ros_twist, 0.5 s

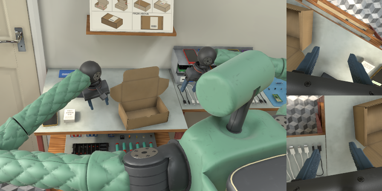R 642 -227 154, 14 20 -97, 0 98 21, 60. L 645 229 154, 14 -21 -97, 2 98 -20, 60. Base. Camera -417 508 1062, 72 -33 -61, -36 -93 8

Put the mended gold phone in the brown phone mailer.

right_twist: {linear: {x: 0.000, y: 0.000, z: 0.000}, angular: {x: 0.00, y: 0.00, z: 0.00}}
right_gripper: {position: 0.060}
left_twist: {linear: {x: 0.000, y: 0.000, z: 0.000}, angular: {x: 0.00, y: 0.00, z: 0.00}}
left_gripper: {position: 0.060}
cmd_vel: {linear: {x: 0.114, y: 0.000}, angular: {z: 0.002}}
